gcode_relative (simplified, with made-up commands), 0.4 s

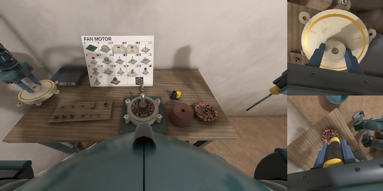R 310 -389 294, 1 2 -100, -94 35 0, 29. L 488 585 107, 0 0 -100, 100 2 0, 48. Base. Head 0 50. Camera 107 1 491, 64 0 -77, 0 -100 0

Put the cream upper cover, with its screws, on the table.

T1 G91 G1 X0.0 Y0.0 Z0.0 A0.0 B0.0 C0.0 S0.4
T2 G91 G1 X-0.1 Y-0.3 Z-51.9 A0.0 B0.0 C0.0 S37.7
